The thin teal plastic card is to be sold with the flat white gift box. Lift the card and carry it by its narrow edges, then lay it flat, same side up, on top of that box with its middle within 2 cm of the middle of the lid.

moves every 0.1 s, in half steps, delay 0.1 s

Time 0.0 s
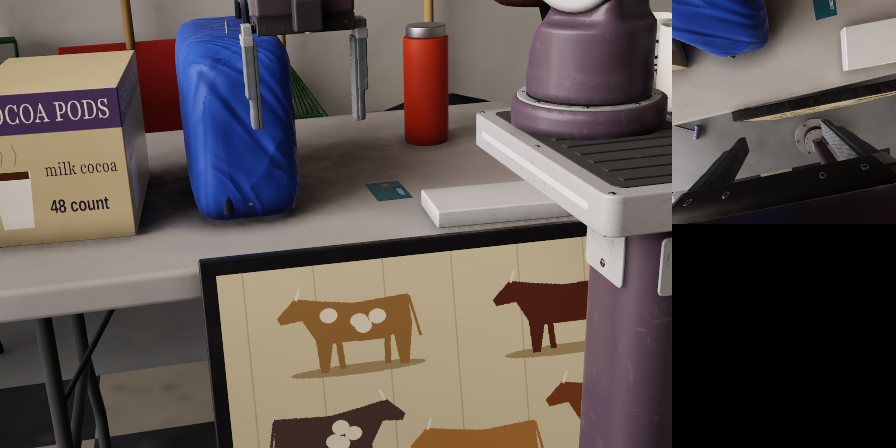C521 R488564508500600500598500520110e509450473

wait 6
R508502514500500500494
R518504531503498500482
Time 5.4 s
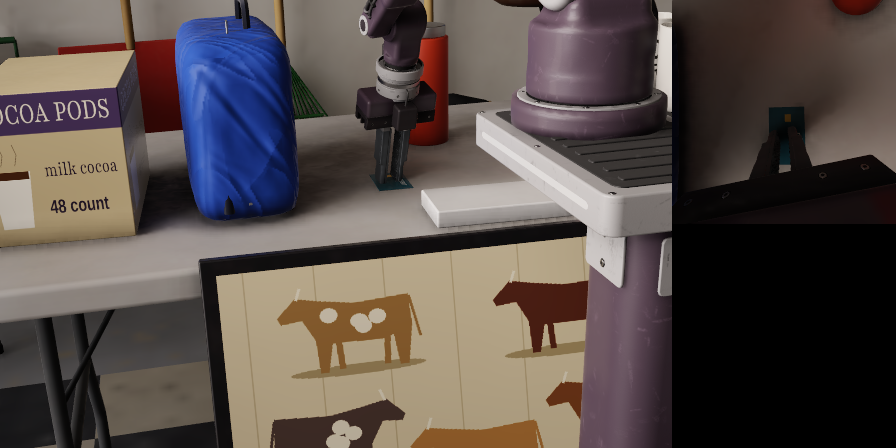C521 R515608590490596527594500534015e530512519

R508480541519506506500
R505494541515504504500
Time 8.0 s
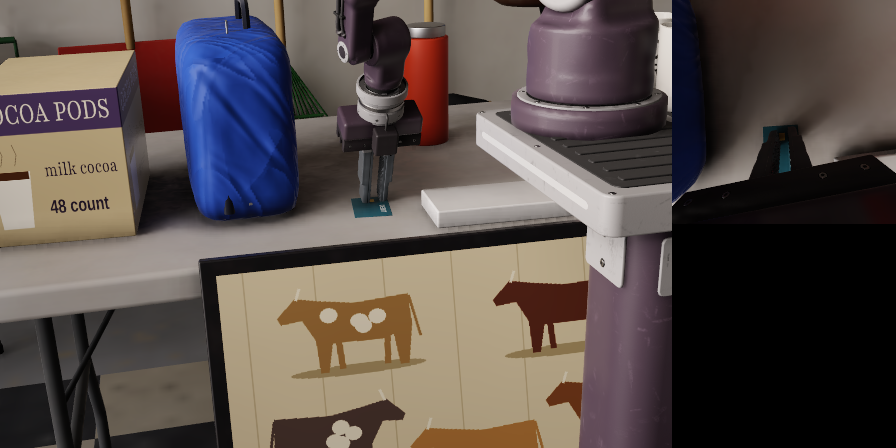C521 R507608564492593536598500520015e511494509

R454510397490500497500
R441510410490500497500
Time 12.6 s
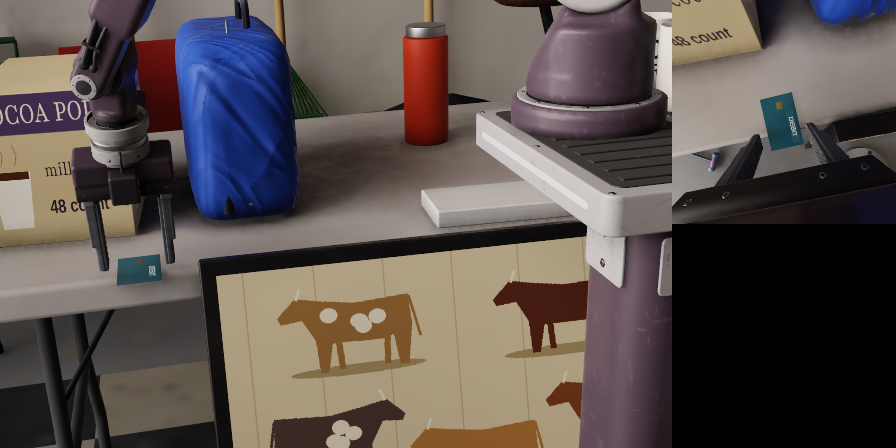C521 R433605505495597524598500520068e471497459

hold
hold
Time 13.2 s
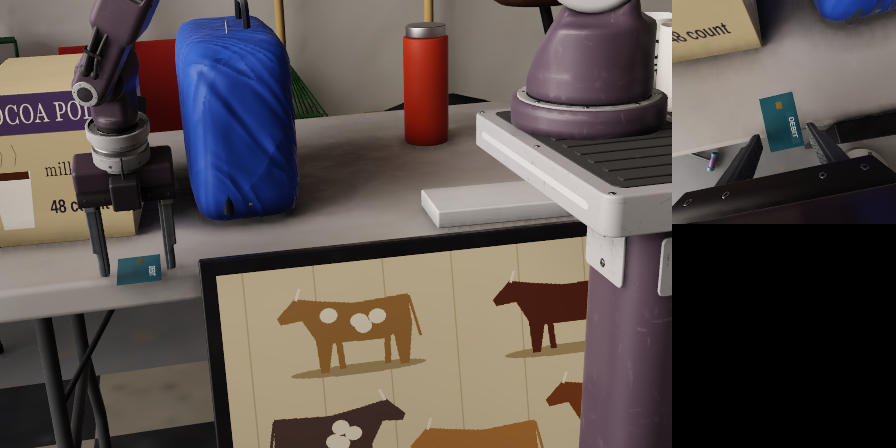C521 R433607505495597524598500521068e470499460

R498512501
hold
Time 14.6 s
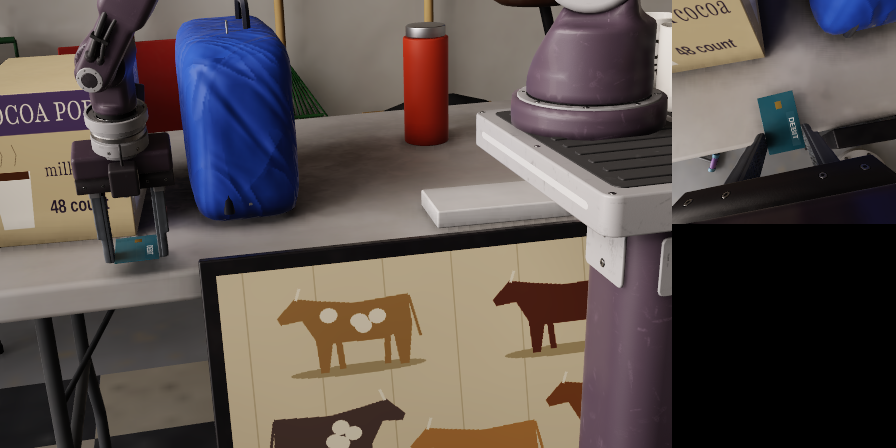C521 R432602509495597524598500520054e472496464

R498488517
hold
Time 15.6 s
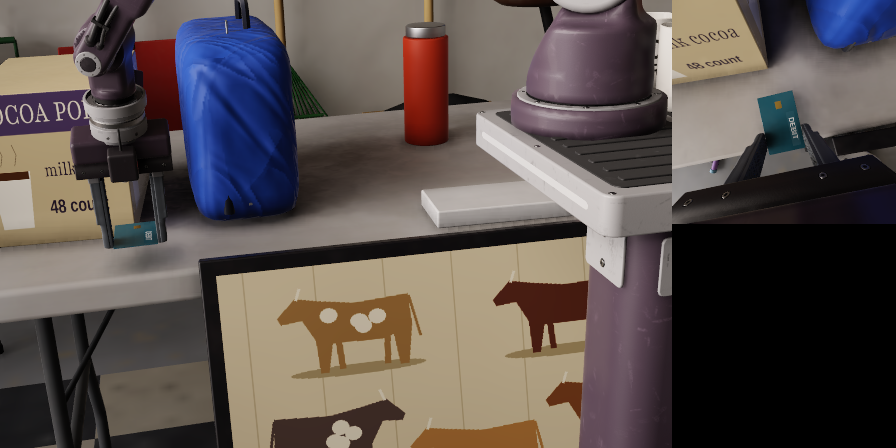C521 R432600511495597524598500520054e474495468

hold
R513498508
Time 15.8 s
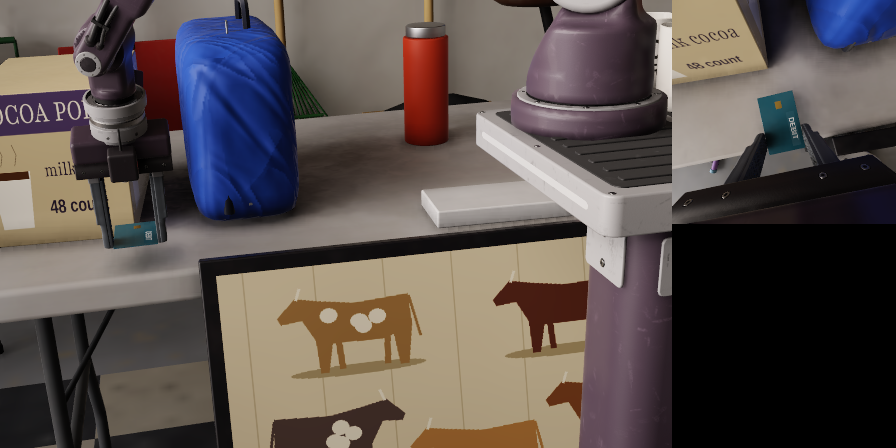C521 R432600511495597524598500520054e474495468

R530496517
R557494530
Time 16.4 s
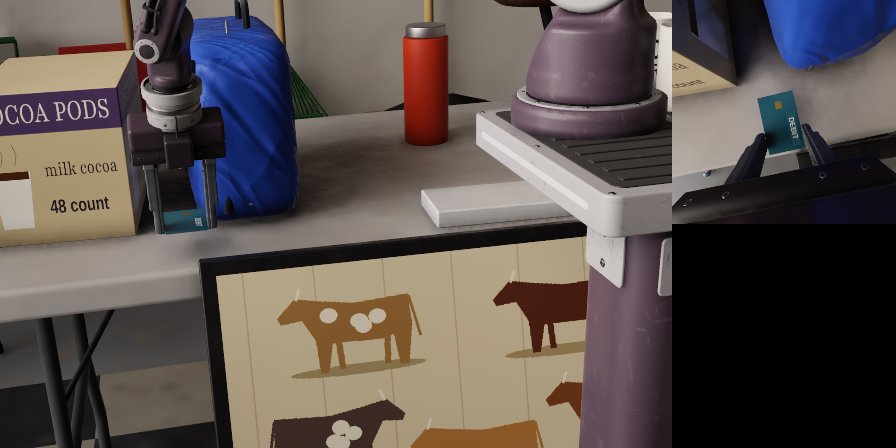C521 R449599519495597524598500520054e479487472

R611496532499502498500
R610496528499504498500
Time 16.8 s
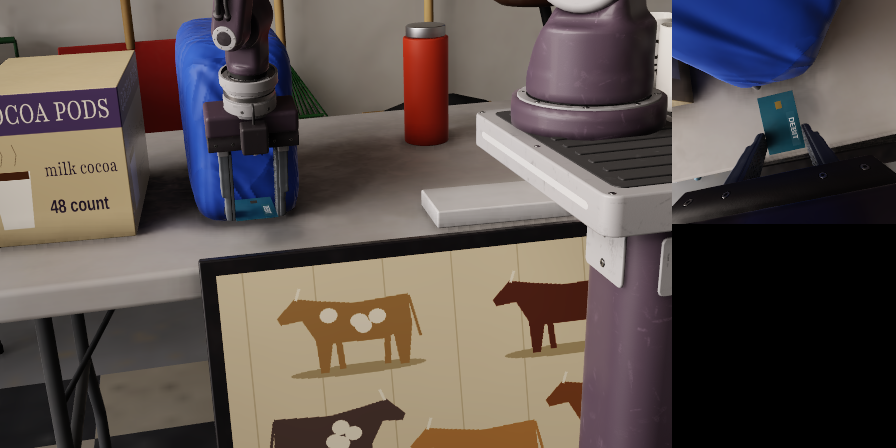C521 R471598526495597523598500518054e485480479

R612496524
R612496524
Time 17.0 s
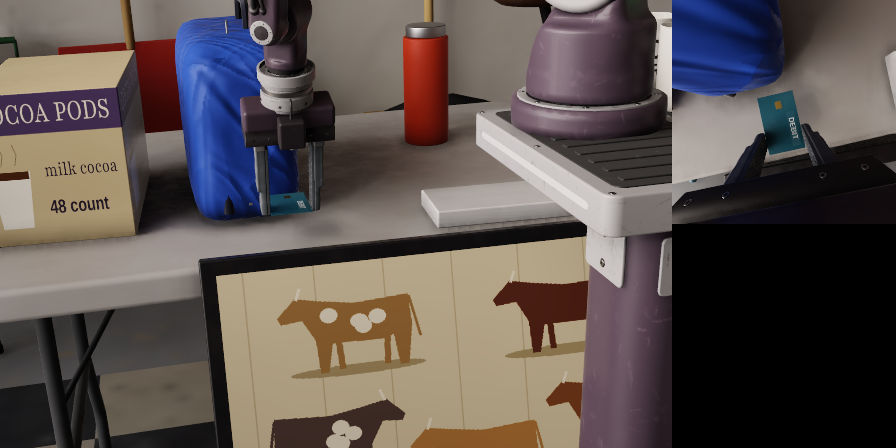C521 R482597528496597523598500517054e489477482

R612494524499502498500
R612494524499504498500
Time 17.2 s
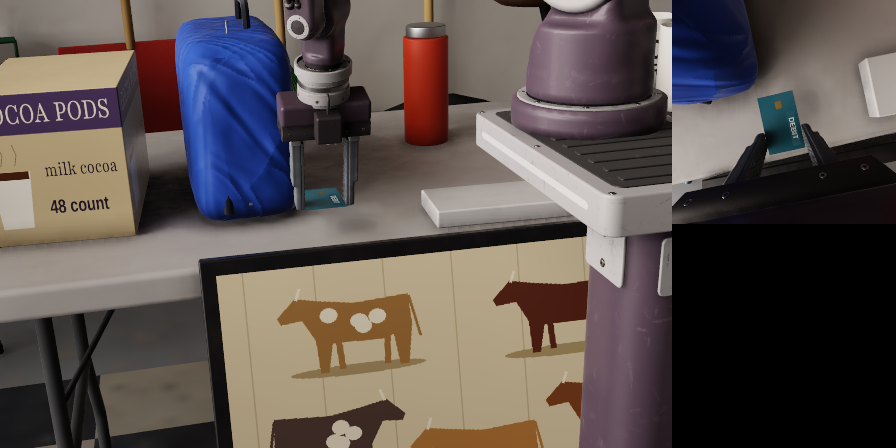C521 R493597530496597523599500517054e494476487

R611492525
R612492527499504498500
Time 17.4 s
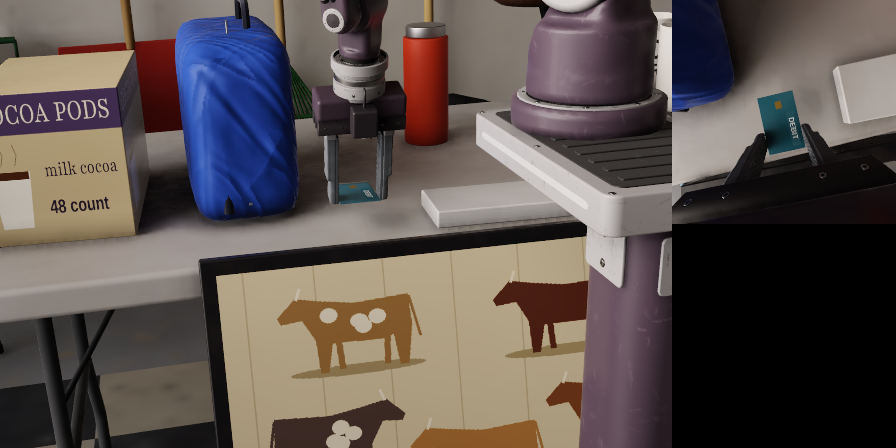C521 R505596533496597523599500516054e500474492

R612492527
R609492526499502498500e577490540
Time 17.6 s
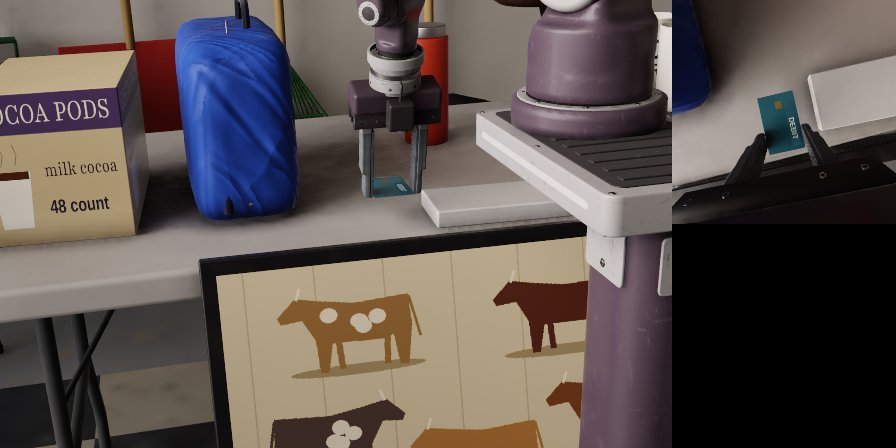C521 R516595536496597522599500515054e507473497

R612490527499502498500e583490538
R609490526
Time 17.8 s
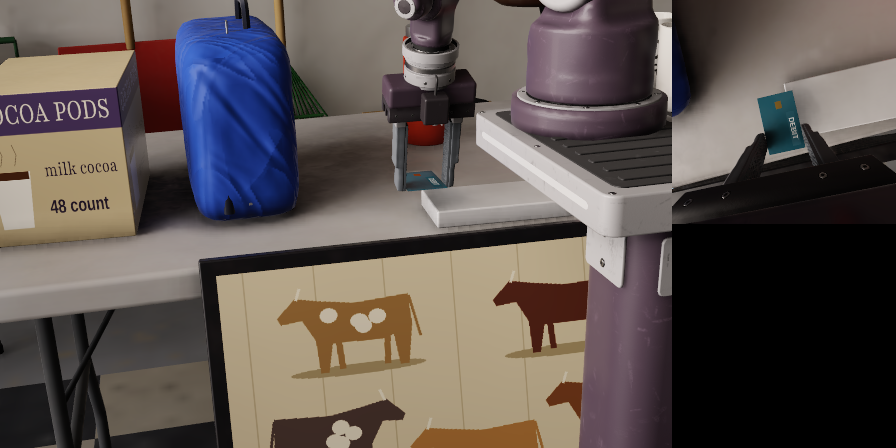C521 R527594538496598522599500515054e515471501

R612492527499502498500
R603500525
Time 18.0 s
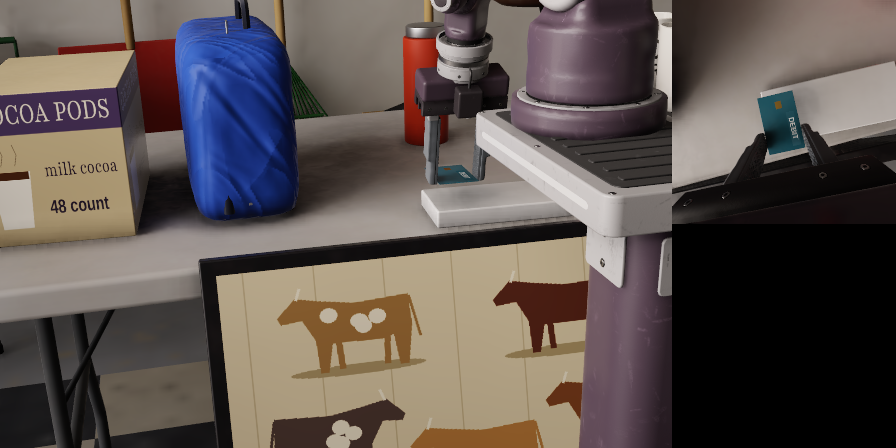C521 R538593541497598521599500514054e525470504

R594510523
R574524520
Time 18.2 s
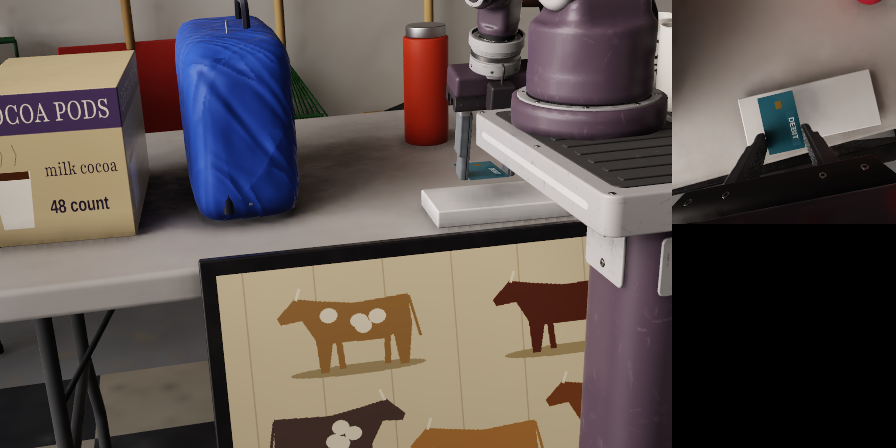C521 R548594543497598521599500514054e535470507

R554534512
R528536507
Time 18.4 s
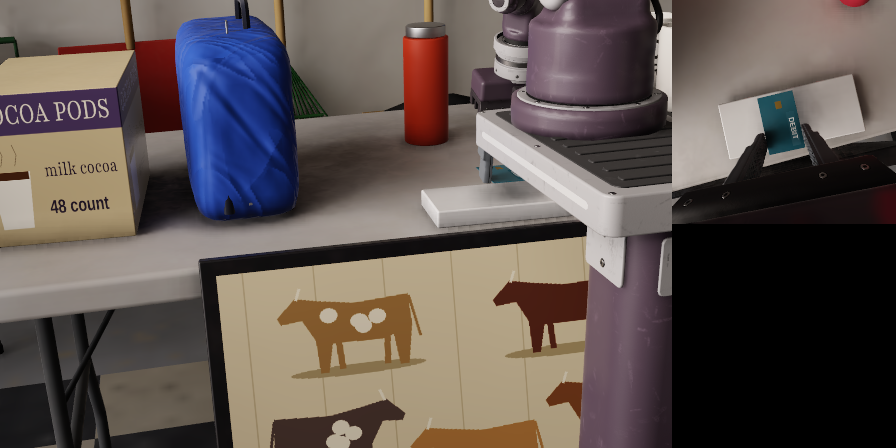C521 R555596545497598521599500514054e543472510

R512532503
R504522502
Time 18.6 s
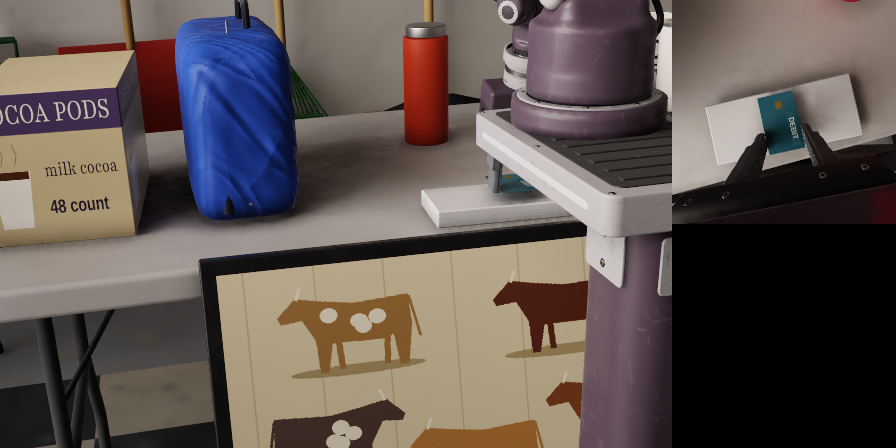C521 R557600546497598521599500514054e544476512

R501514502
hold
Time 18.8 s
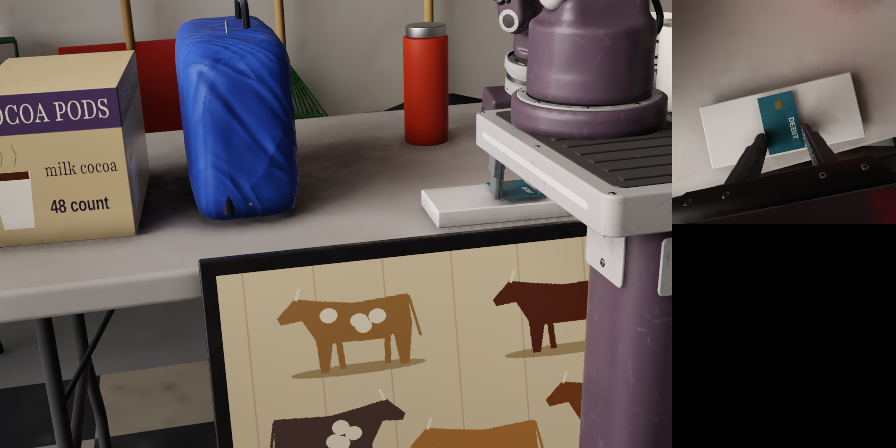C521 R558602546497598521599500514054e544478513

R500502500
hold
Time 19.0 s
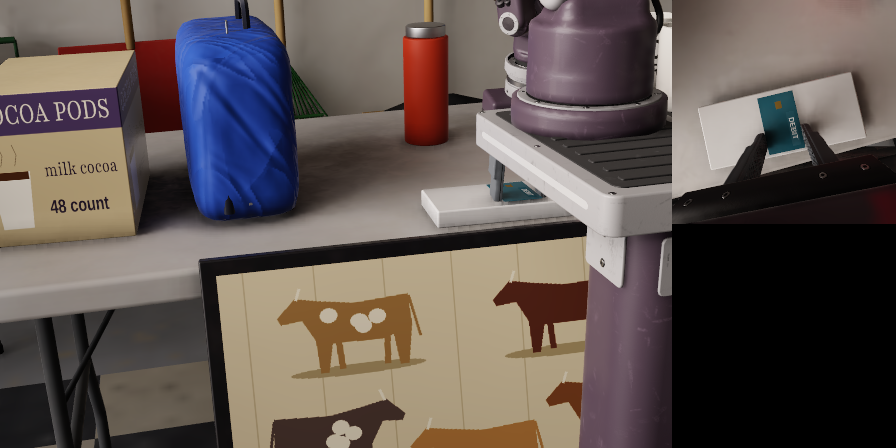C521 R558602546497598521599500514054e544479513

hold
R500500500500500500512
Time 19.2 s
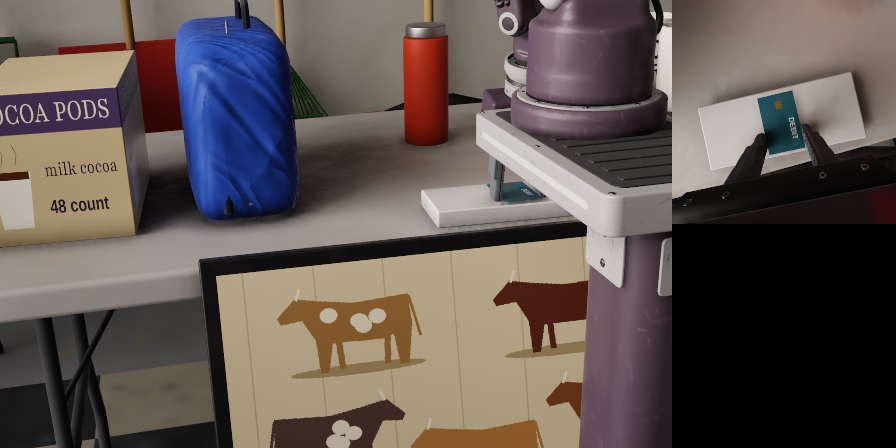C521 R558602546497598521599500514054e543479513

hold
hold
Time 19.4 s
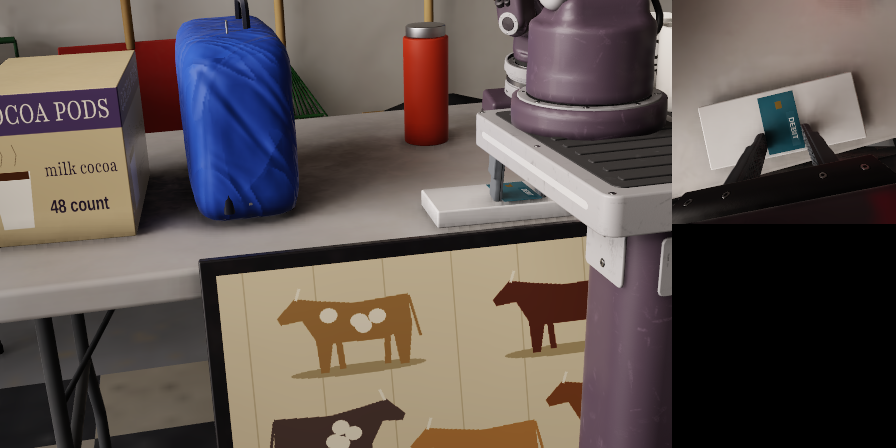C521 R558602546497598521599500514054e543479513

hold
hold
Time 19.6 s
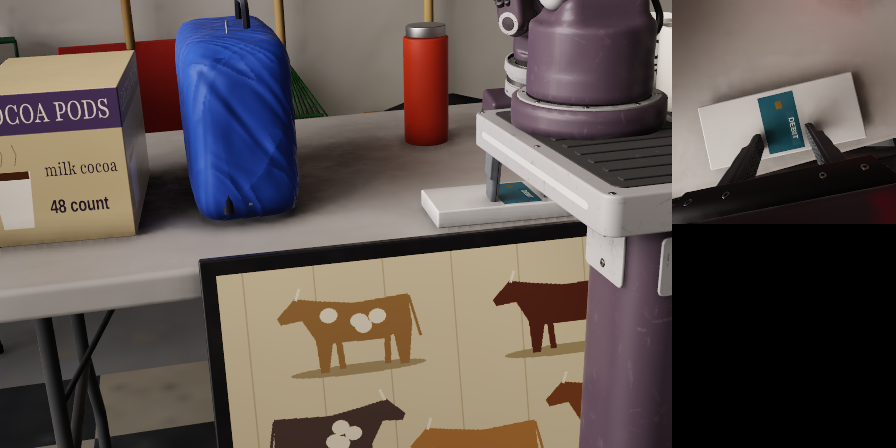C521 R558602546497598521599500514066e543479513

hold
R500494500
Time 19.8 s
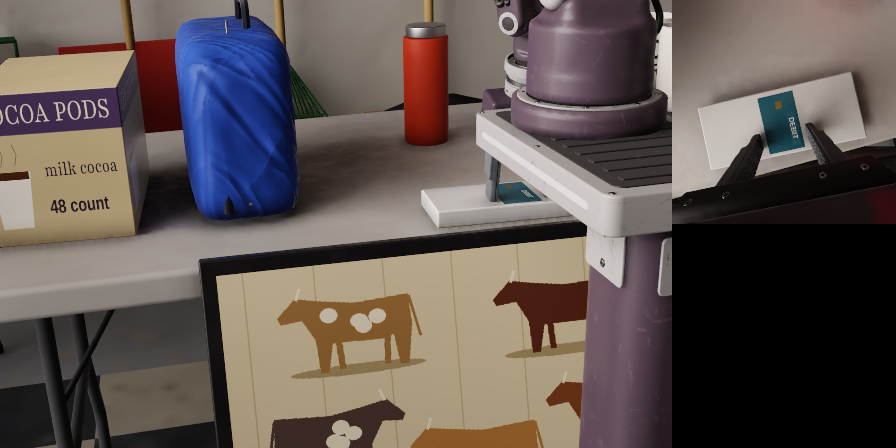C521 R558602546497598521599500514066e543479513

R500482500
R500462497500500500506
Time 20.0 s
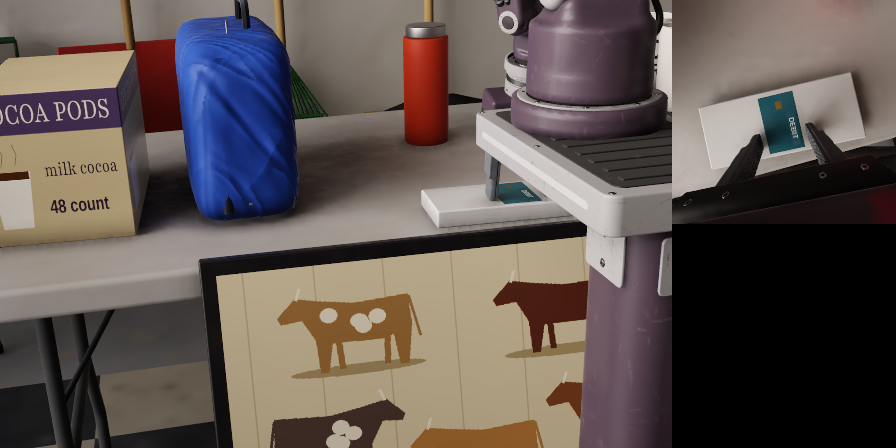C521 R558602546497598521599500514066e543479513

R501442494
R501428492500500500511
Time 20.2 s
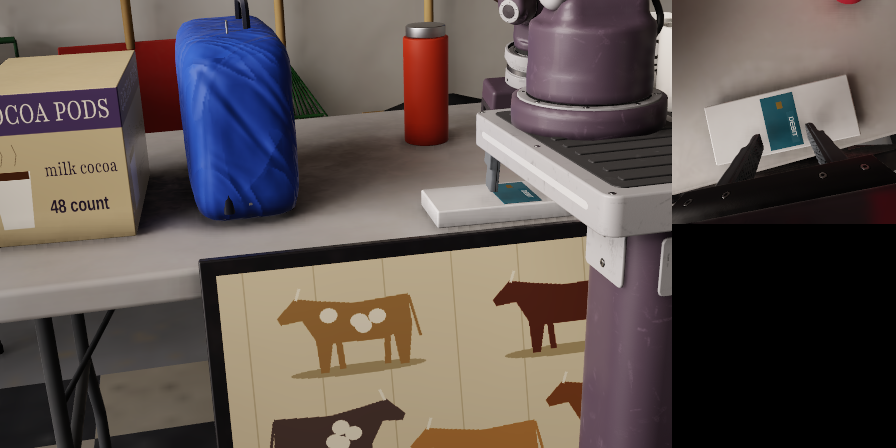C521 R558597545497598521599500514066e544475512

R502422489
R502424489500500500512
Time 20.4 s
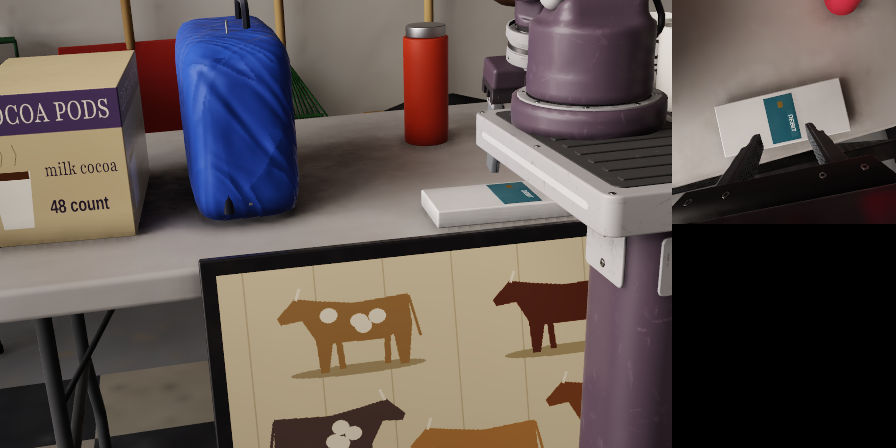C521 R558590545498598522599499514069e547469508

R502434489
R502450489
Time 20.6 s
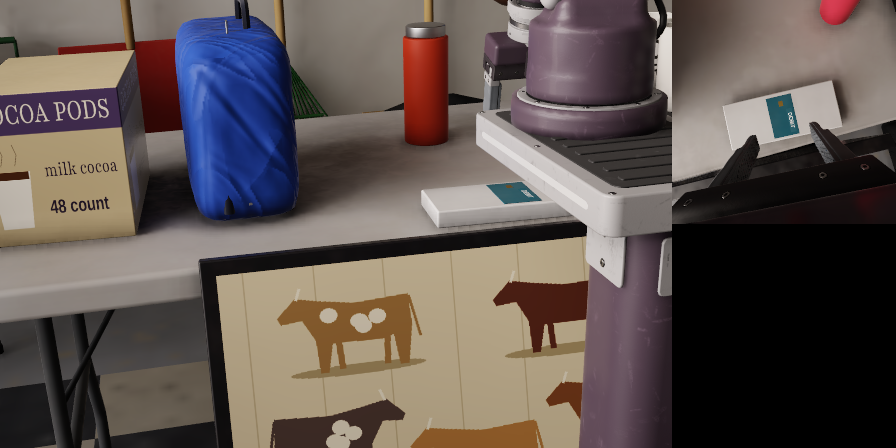C521 R558582543498598522599499514078e551462503

R500466493
R499478496
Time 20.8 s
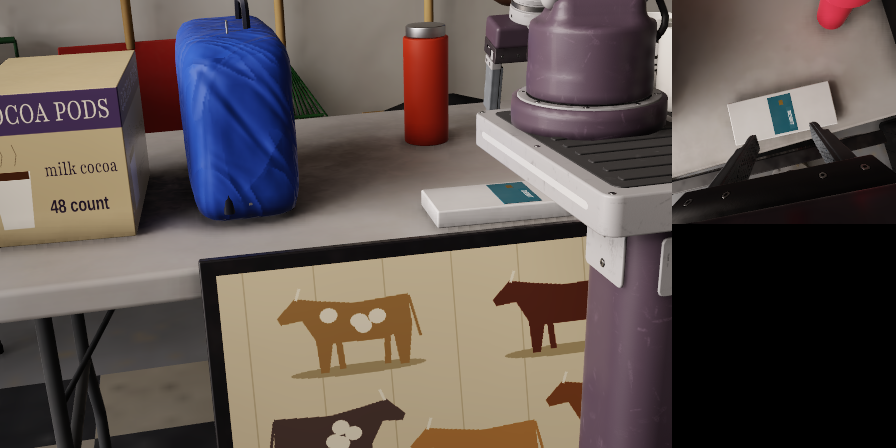C521 R558577542498598522599499514078e554457499

hold
R502498499
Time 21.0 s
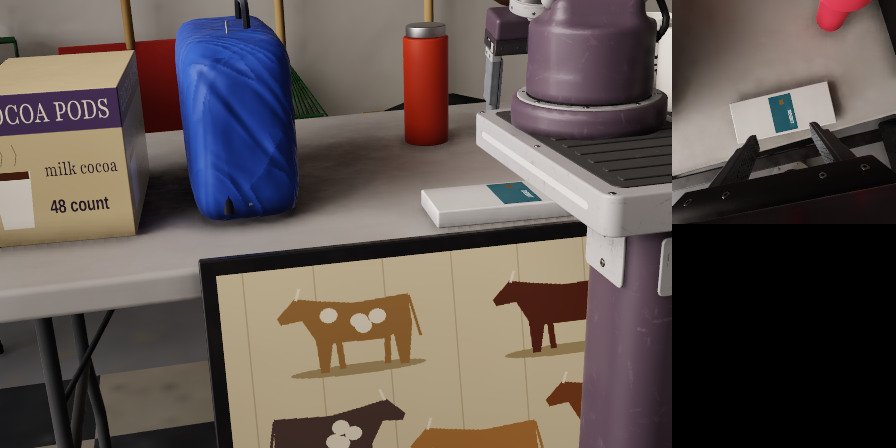C521 R558575542498598522599499514078e556455497

hold
hold
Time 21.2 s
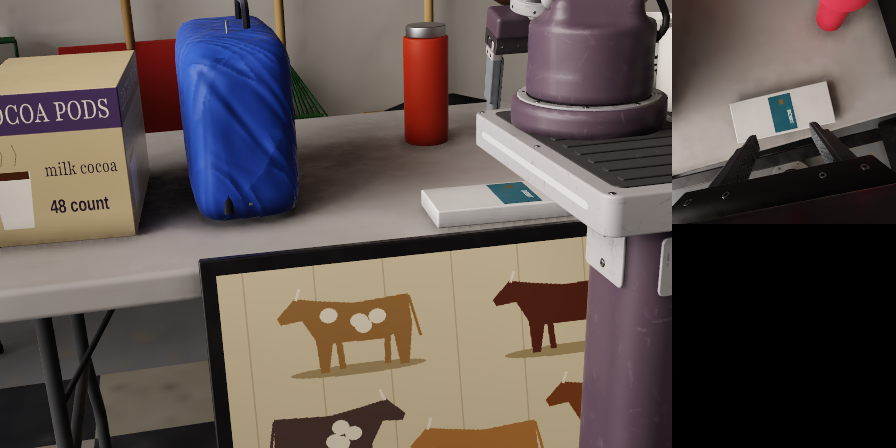C521 R558575542498598522599499514078e556455497

hold
hold
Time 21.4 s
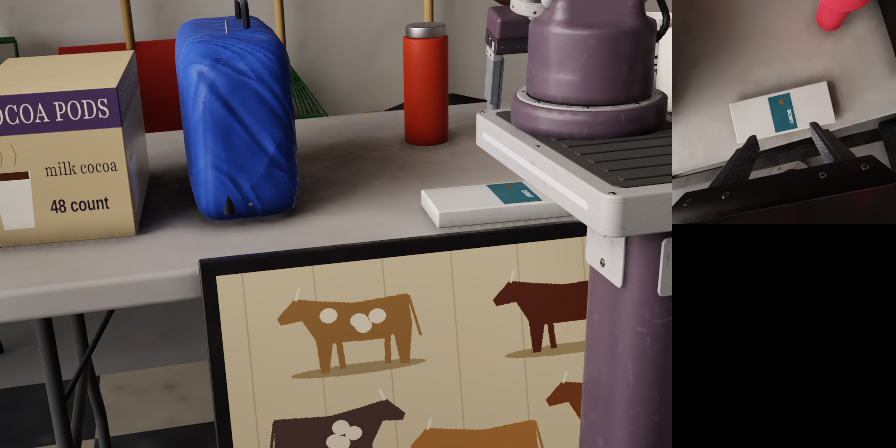C521 R558575542498598522599499514078e557455497

hold
hold
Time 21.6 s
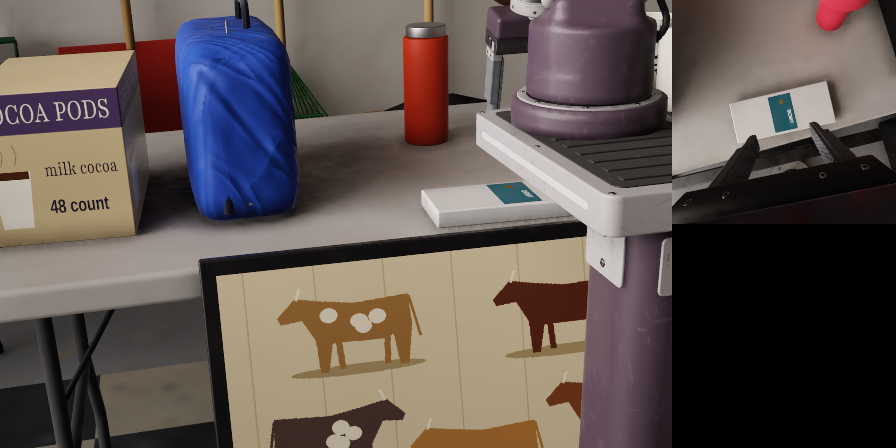C521 R558575542498598522599500514078e557455497

hold
hold
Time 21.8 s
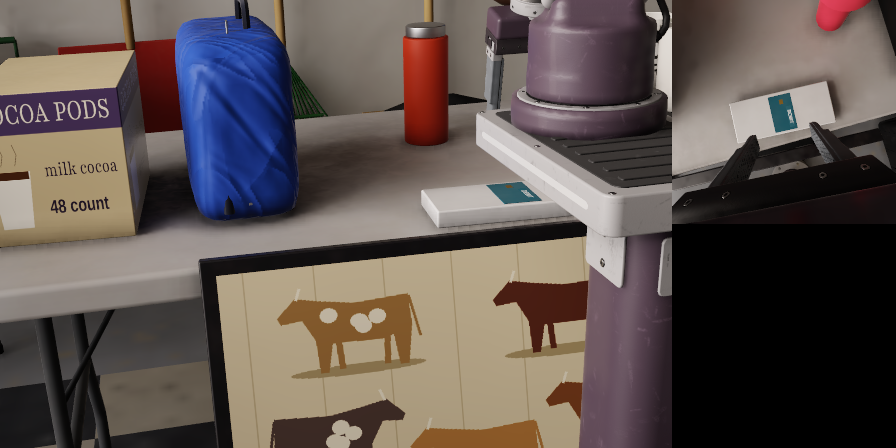C521 R558575542497598521599500514078e557455497

hold
hold
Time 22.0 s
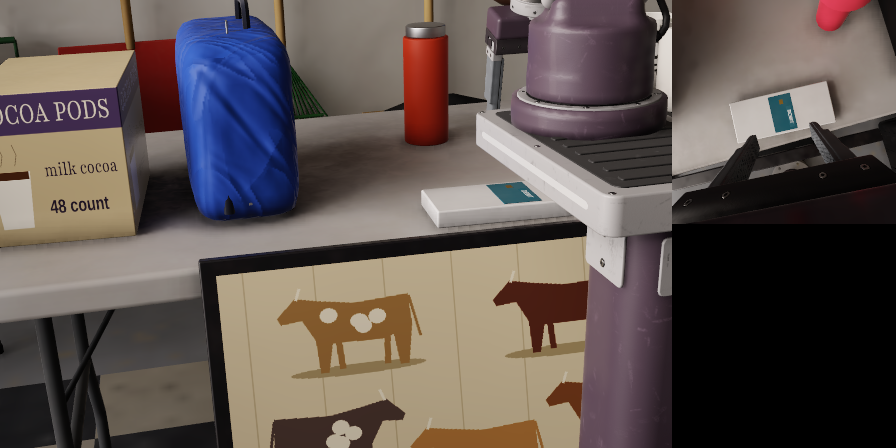C521 R558575542497598521599500514078e557455497

hold
hold
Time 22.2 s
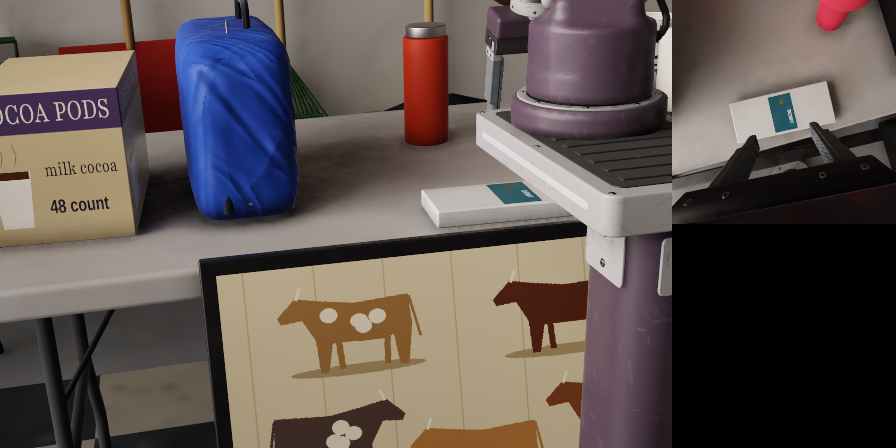C521 R558575542497598522599500514078e557455497

hold
hold
